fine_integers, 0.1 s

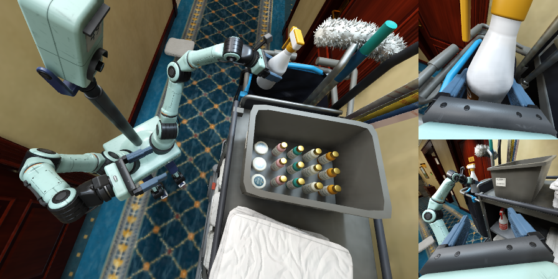R 231 44 1418, 5 98 -18, 100 -4 3, 84. L 133 641 1363, 45 75 -48, 86 -51 0, 81. Camera 428 67 1956, -30 26 -92, 57 82 5
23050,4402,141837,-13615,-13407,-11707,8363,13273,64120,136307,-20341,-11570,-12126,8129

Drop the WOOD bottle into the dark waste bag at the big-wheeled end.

22996,4333,141849,-13607,-13407,-11708,8363,14708,65586,131434,-20973,-12107,-11245,7529
